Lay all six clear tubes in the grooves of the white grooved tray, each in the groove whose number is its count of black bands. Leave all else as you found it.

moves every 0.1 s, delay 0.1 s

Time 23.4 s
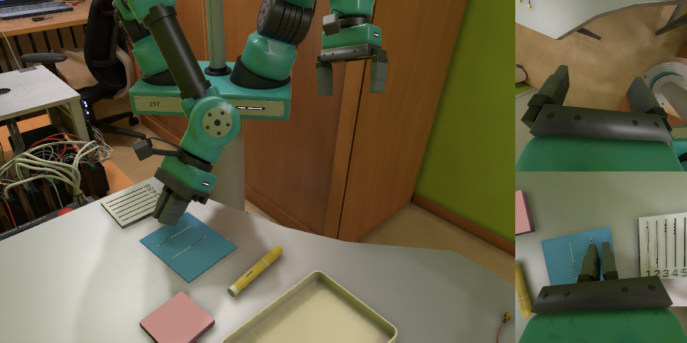C534 R458618381456576453427500569008 L541572421503589455424531557094

R502508492
R501503497
hold
hold
R500502501
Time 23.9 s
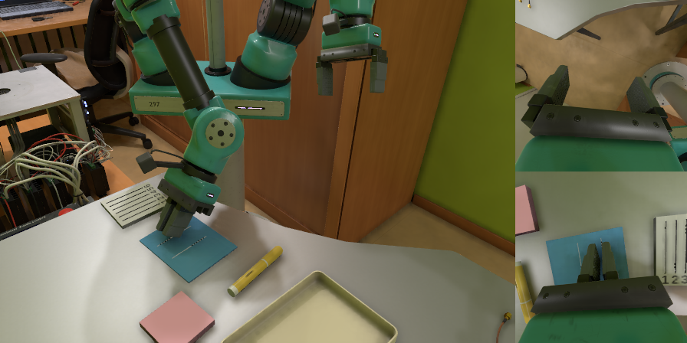C534 R459621378457576452427501568008 L541572421503589455424531557094

R500504501
R500504500
hold
R500501500500500500497
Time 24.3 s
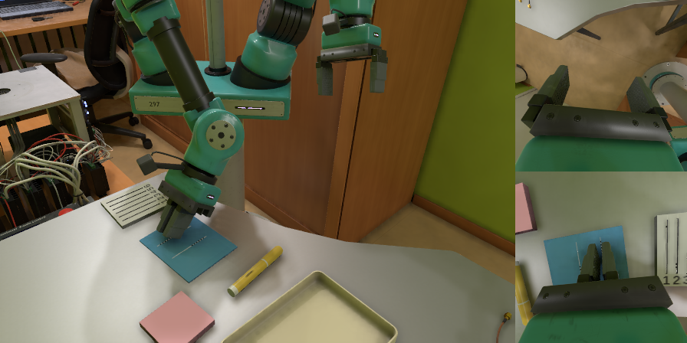C534 R459622378457576452427501568008 L541572421503589455424531557094

hold
hold
hold
hold
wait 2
